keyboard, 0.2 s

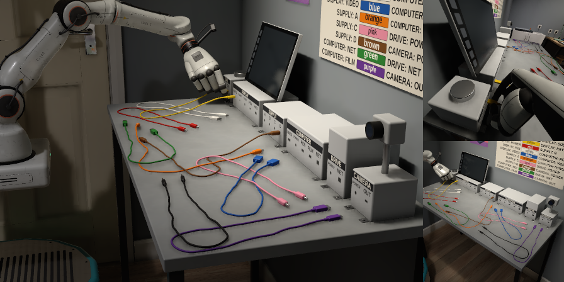R 39 501 2081, 44 89 10, 21 0 -98, 0, tips 23 54 153, 26 81 156, 9 64 88, -14 62 79, -32 60 72. Base. Camera 1327, 0 31 95, 100 1 0

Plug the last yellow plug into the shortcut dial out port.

> d1
